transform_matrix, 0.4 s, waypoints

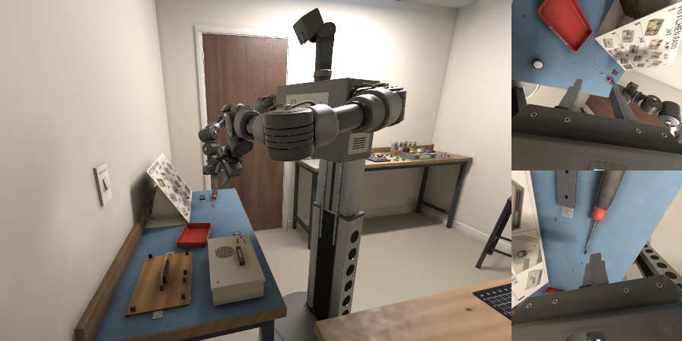R 307 -481 99, 1 16 -99, -99 -11 -3, 0. L 417 -144 260, 5 -66 -75, 5 -75 66, 52. Base. Camera 762 638 518, -52 -81 -27, -84 54 0
right matrix: 0.116 -0.993 0.012 0.307 -0.981 -0.113 0.158 -0.481 -0.156 -0.030 -0.987 0.099; gripper: 0.000
left matrix: 0.998 0.051 0.048 0.417 0.070 -0.751 -0.657 -0.144 0.003 0.659 -0.753 0.260; gripper: 0.052
base: 0.000 0.000 0.000

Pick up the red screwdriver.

right matrix: 0.065 -0.998 0.009 0.306 -0.990 -0.064 0.123 -0.488 -0.122 -0.017 -0.992 0.095; gripper: 0.040
left matrix: 0.998 0.043 0.053 0.417 0.067 -0.755 -0.652 -0.144 0.012 0.654 -0.756 0.260
base: 0.000 0.000 -0.001
